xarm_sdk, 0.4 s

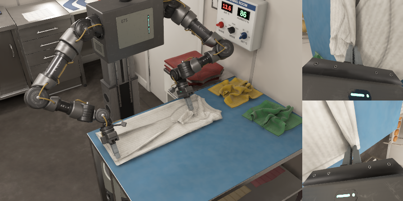R 418 -330 847, 60 -4 -80, 79 -6 61, 5. L 354 190 857, 61 -5 -79, -79 6 -61, 3. Base. Camera 1455 -796 1959, -68 45 -58, 57 82 -4
right.set_servo_cartesian([418.5, -329.9, 846.7, 142.7, -0.2, 85.9])
right.set_gripper_position(38)
left.set_servo_cartesian([353.8, 190.3, 857.2, -142.3, -0.1, -94.3])
left.set_gripper_position(25)
base.move(0.0, 0.0, 0.0)

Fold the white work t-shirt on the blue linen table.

right.set_servo_cartesian([418.6, -329.6, 847.2, 142.5, -0.2, 85.9])
right.set_gripper_position(53)
left.set_servo_cartesian([354.0, 190.5, 856.5, -142.2, 0.0, -94.3])
left.set_gripper_position(11)
base.move(0.1, 0.0, 0.0)
